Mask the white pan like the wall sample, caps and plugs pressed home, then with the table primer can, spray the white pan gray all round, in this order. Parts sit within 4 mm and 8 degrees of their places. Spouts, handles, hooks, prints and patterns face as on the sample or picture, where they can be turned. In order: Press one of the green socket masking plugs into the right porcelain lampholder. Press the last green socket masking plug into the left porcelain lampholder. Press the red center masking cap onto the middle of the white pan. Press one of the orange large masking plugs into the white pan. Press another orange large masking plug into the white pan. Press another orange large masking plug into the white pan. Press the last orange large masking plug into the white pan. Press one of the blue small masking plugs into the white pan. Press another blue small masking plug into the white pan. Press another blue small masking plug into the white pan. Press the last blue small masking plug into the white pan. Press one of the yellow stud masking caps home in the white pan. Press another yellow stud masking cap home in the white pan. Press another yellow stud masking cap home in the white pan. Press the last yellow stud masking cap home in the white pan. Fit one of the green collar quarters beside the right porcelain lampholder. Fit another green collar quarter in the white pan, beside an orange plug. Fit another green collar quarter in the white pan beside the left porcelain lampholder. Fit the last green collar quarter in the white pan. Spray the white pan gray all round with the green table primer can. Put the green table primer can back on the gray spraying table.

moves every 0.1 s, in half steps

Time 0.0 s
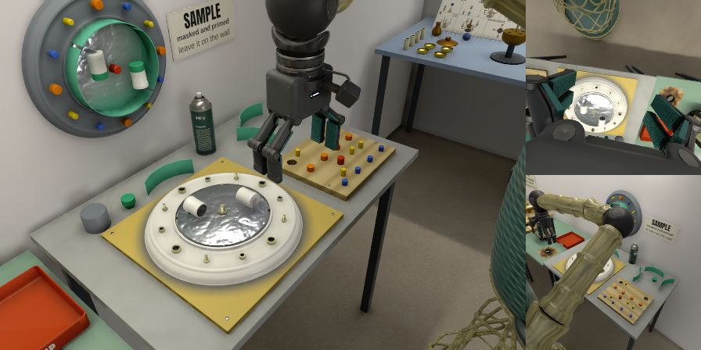C536 R512588381500600500425500434112e581523481

hold
hold
R497502503500500502500
R491506506501502504500
R484510512500504508500e507492504
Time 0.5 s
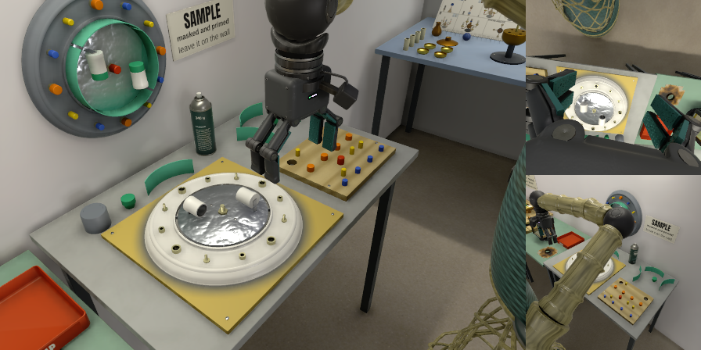C536 R511589382498600500424498434112e581523481

R480514517500504510500e512486505
R475516523501504514500e514486507
R468520529500506516500e517486510
R462520536500506518500e521482511
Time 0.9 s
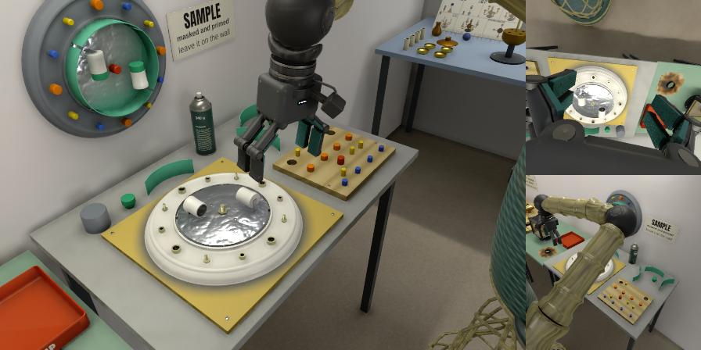C536 R505593388487599501423490437112e584521482

R459522543501506520500e524480513
R456522548502506524500e526478514
R454520555500504527500e531474517
R453518561501502529500e535472516
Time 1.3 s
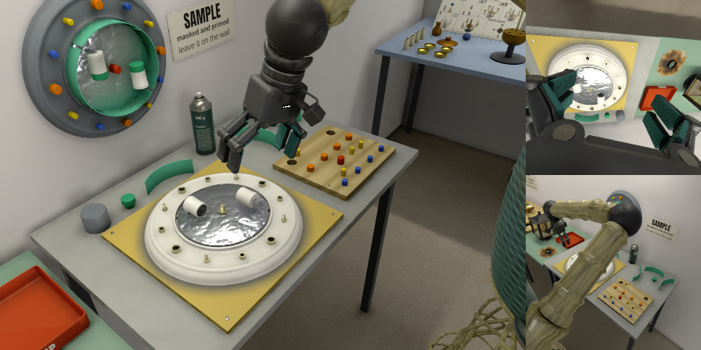C536 R495597399470595503423477440112e589516485

R455516569501500531500e539470517
R458514572501498531500e541470516
R461510576501496531500e544468518
R467508581501494529500e546468517
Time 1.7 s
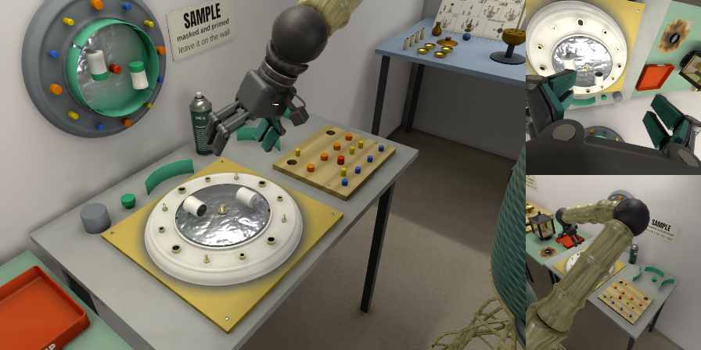C536 R486600415449586503431462438112e597510489

R471504583501490529500e549466516
R478502584503486530500e551466516
R484498584505482530500e553468514
R488494583507476527500e552468512
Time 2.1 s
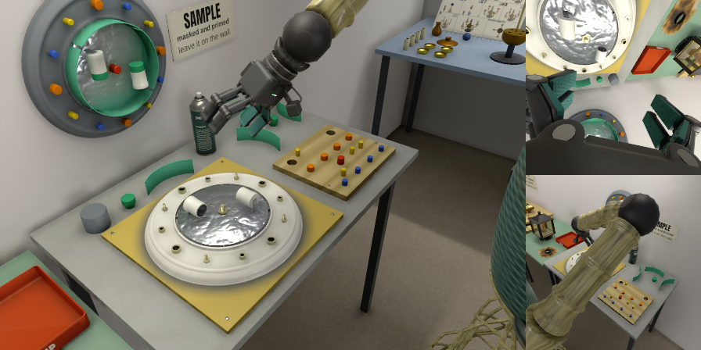C536 R481600433432573498449451430112e608503492

R494492584510472524500e550470510
R498492581516466523500e545472507
R502494574521464517500e538476503
R507498570524462515500e533478500
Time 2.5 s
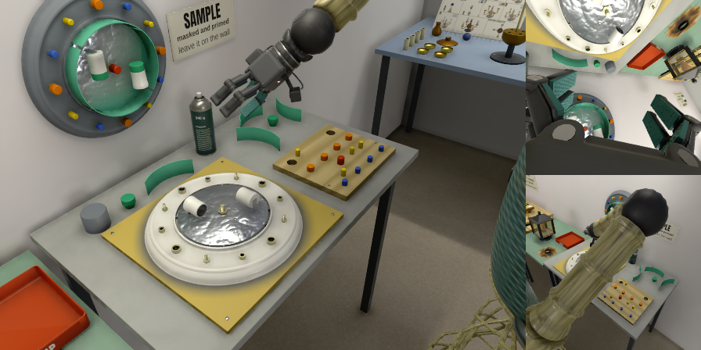C536 R481599450424563488477455414112e618497494

R515500568528460512500e531478499
R525508566529460507500
R533512566529460501500
R540518570530460497500e522478488
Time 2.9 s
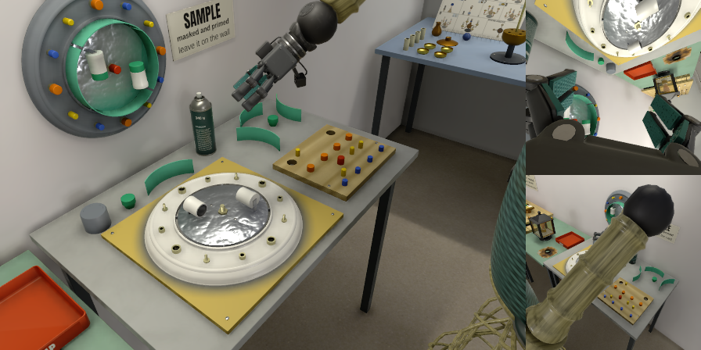C536 R487601465426564478507475403112e624493494

R549520570532462494500e523480492
R560526576531462490500e523480494
R569528580529464484500e523480492
R576530582528466481500e522482490
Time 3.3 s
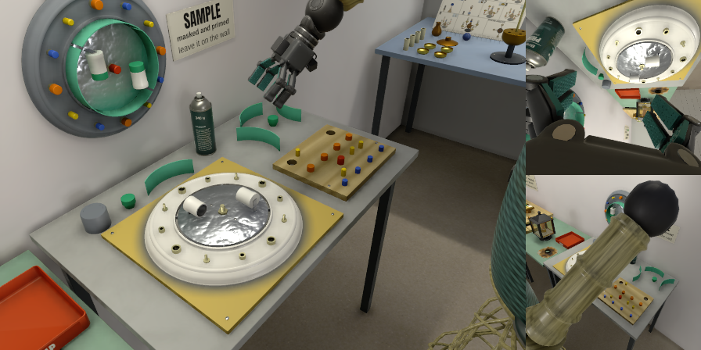C536 R499606480437573474531493405112e630490494

R581528585528468479500e520482489
R585526584527470477500e518482489
R589524585527474475500e518482489
R589520585524476473500e516484488
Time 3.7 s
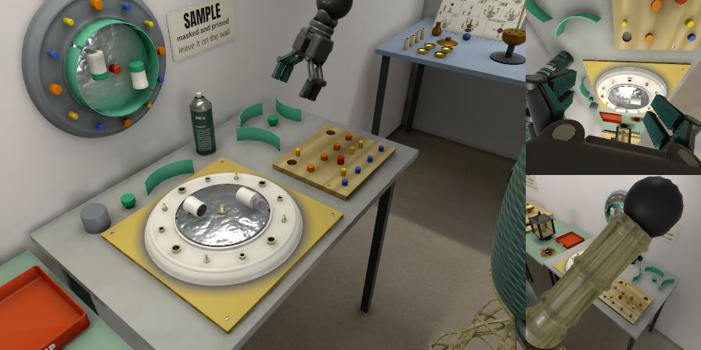C536 R520613501458588479553505416112e636487493

R589516585522478474500e514486488
R586512581520482474500e512486489
R585508576518484473500e510486489
R581504568516486475500e508488492
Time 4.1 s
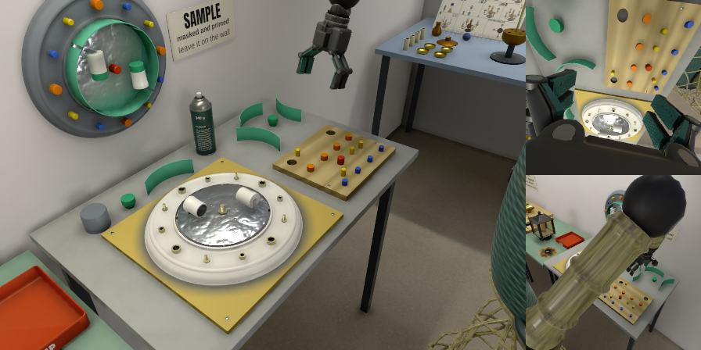C536 R539615519478597488566505425112e640485492

R573500562515488478500e508490492
R565498556515490478500e506492492
R558496549512492481500
R548496542510494483500
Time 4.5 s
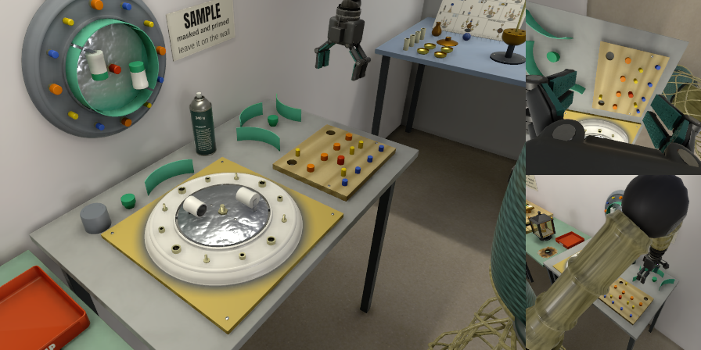C536 R554615531493600496571502430112e643483492

R537496532509496487500e500494494
R526496522506496490500
R518496514502498493500
R508498506
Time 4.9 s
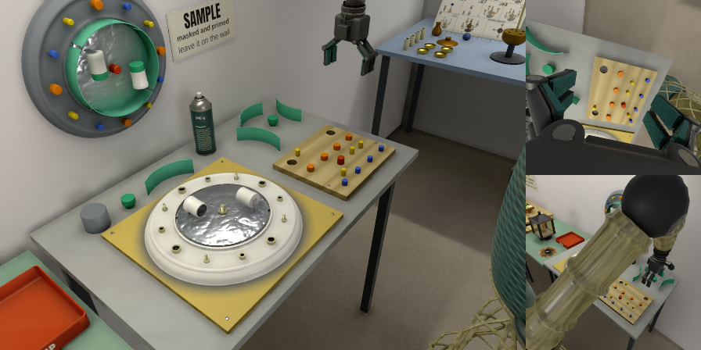C536 R560614536500600499573500432112e644482492

R502500500501500498500
hold
hold
hold
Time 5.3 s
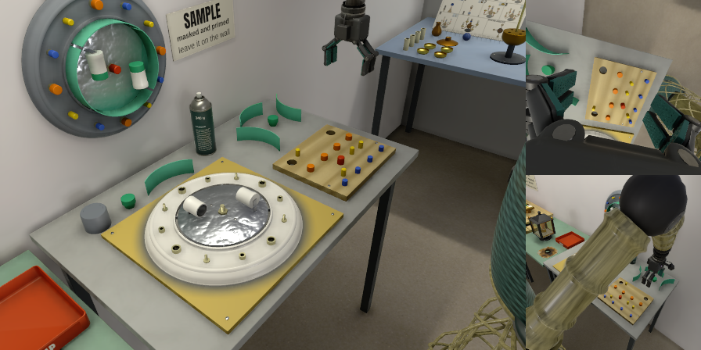C536 R560614536500600500573500432112e643482491

B500500502
B499500509
B497500520
R497498497 B496500532
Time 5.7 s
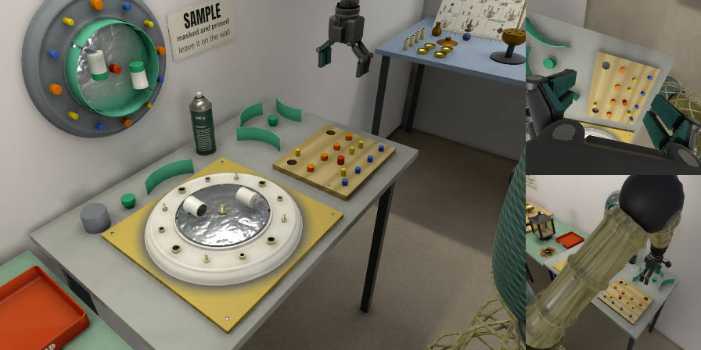C536 R554614532500600500576500435112e640482490

R495498497 B495500543
R495500497 B494500553
B493500562
B492499568
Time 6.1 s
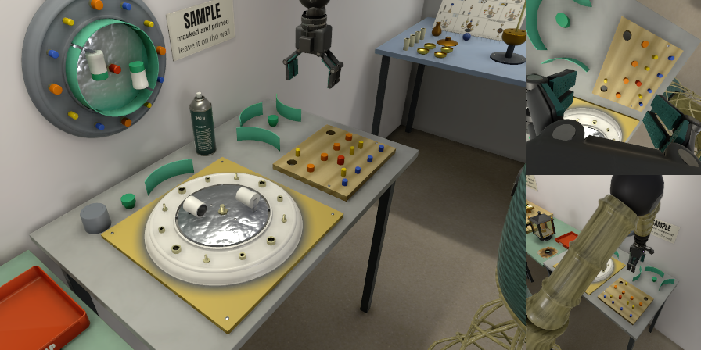C536 R528614512500600500586500448112e622482486

R500498498 B491499574
R497498497 B491499576
B491499578
B490499577
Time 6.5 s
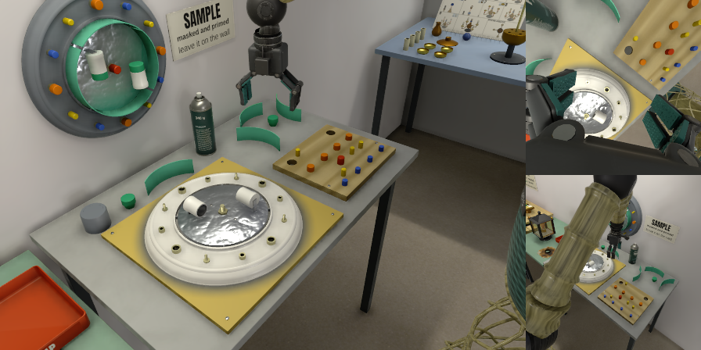C536 R499614477501600500595499469112e597482474

B491499574
R502498500500498502500 B492499570
B493499563
R502500501500500500500 B493500555
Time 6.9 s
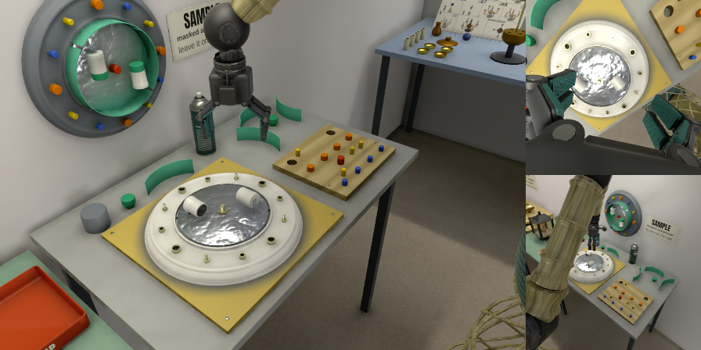C536 R482614443500600500599500490112e577482459

B494500545
B496500535
R500500502 B498500524
B499500512
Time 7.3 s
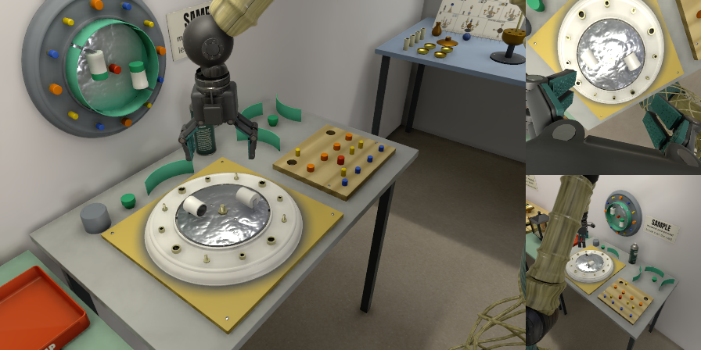C536 R476614426500600501600500499112e569482449

R501500504
R503498503
hold
hold
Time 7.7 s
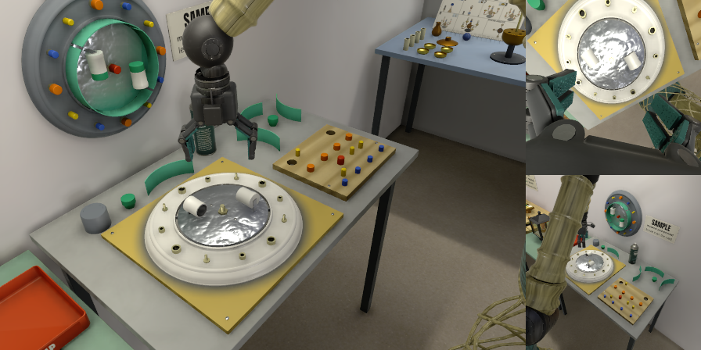C536 R477614426500600500600500499112e568482449

R465492515512494499460
R427484531523488500460
R404486536532484502460
R397492540538482503466
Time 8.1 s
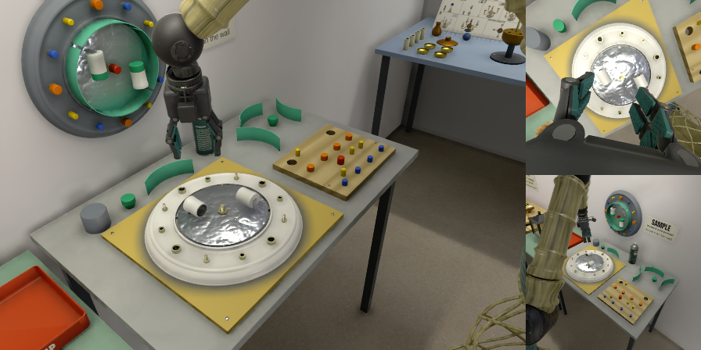C536 R461611433499598518600500508065e561485441

R397494542540482504500
R397496542539480507500
R395500543539480509500
R396504545540480511500
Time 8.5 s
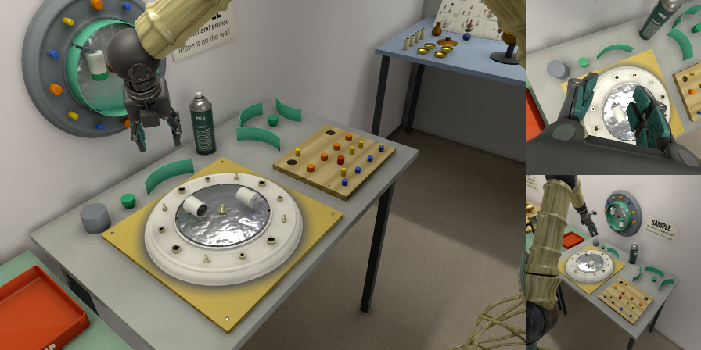C536 R439611443491590544598499522060e548495425

R397516542540480513500
R403532539538480513500
R416556533539480515500
R431576530539480517500
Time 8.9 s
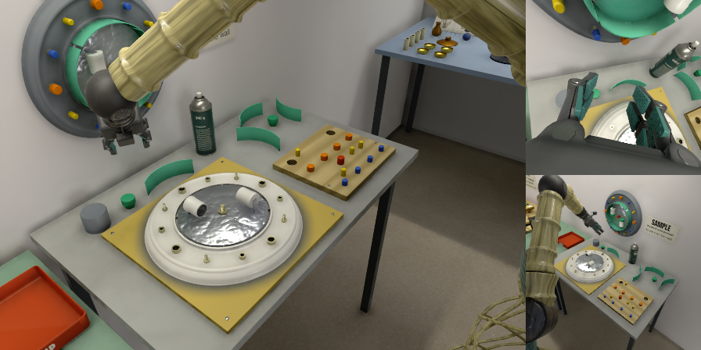C536 R420620451476573564594500535060e536510410

R451590520539478517500e454592406
R466596511535480518500e461592427
R477602506529482516500e462590464
R483604506521486511500e464586497
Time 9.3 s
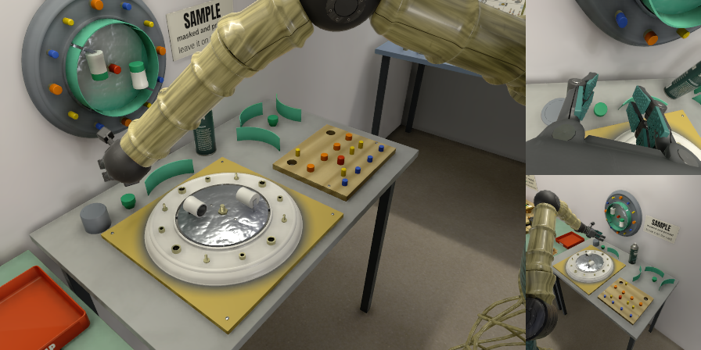C536 R413641454461554575588500547060e527530397

R485594506512492507500e468578506
R488578503e476566504
R494542500e488536501
hold
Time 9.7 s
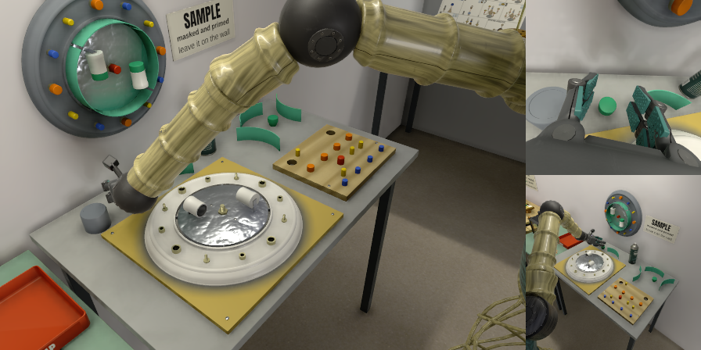C536 R410654454458550576587500549060e522543399

hold
hold
hold
hold
hold
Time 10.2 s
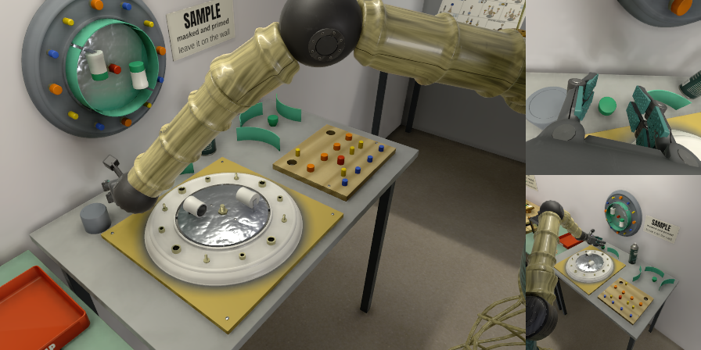C536 R411654454458550576587500549060e522543398

hold
R500500498
hold
hold
hold
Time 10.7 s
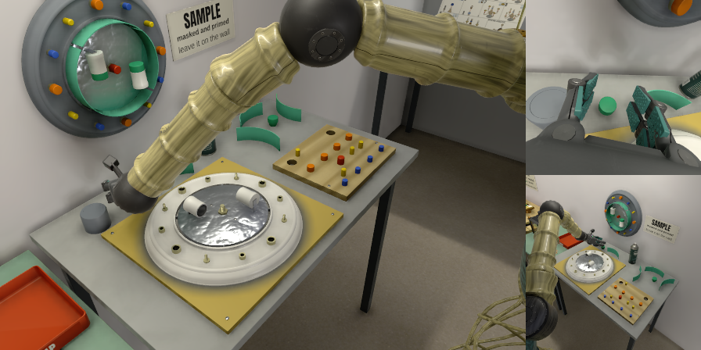C536 R410654454458550576587500549060e522543398

R498516507
R493530512
R493534512
R496526507
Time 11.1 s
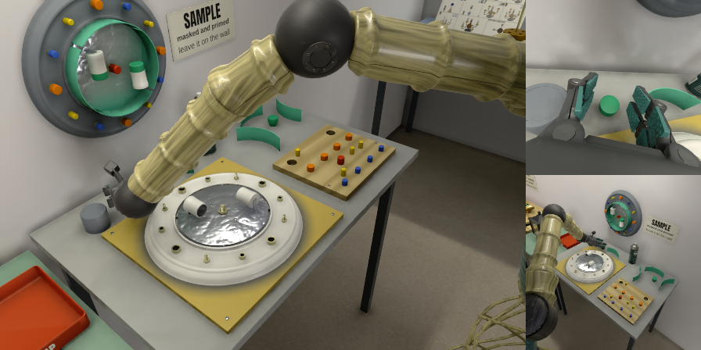C536 R409660456458550576587500549060e520548400

R500516502
R500508500
hold
hold
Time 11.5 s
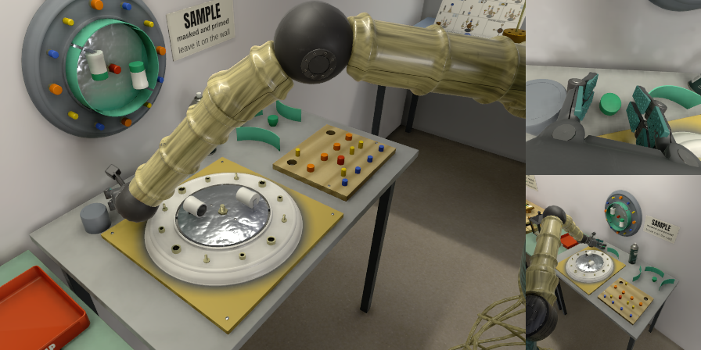C536 R409662456458550576587500549060e519550400

R502498500500500500460
R501498498500500500460
R500500498500500500460
R500500500500500500465
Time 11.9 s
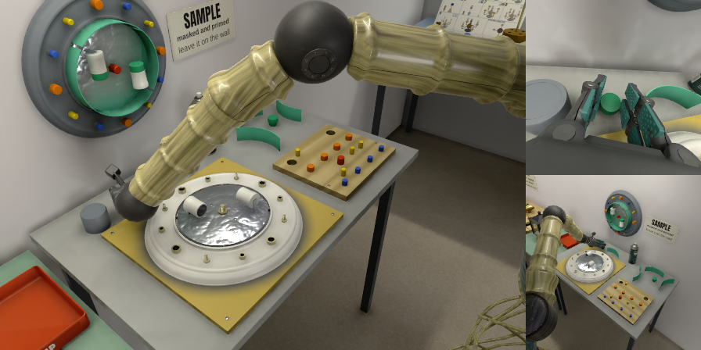C536 R409662456458550576587500549034e519550400

hold
hold
hold
R500482500
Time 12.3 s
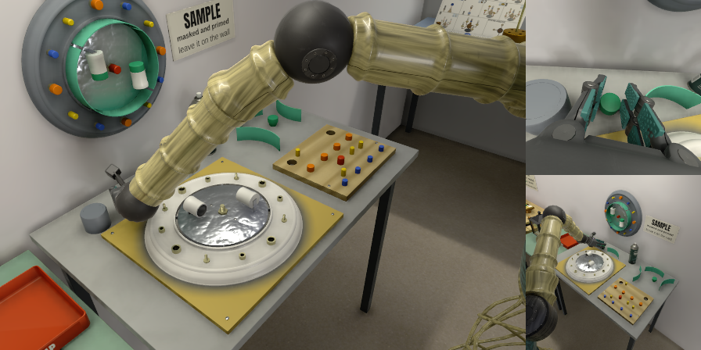C536 R409662456458550576587500549034e519550400

R502460500500500498500
R516438498490498492500
R532430498476494487500e531392558
R545432497464492478500e544374602
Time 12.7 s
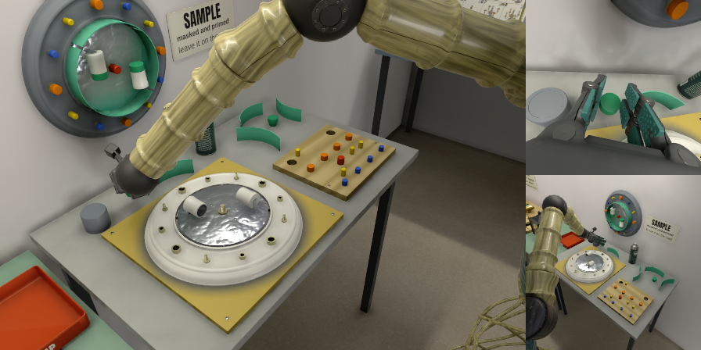C536 R414649456459560569586500551034e524535404

R552440495454490472500e552380625
R560448491449486468500e558396632
R569458489448486466500e559420638
R578468491450486463500e558444642
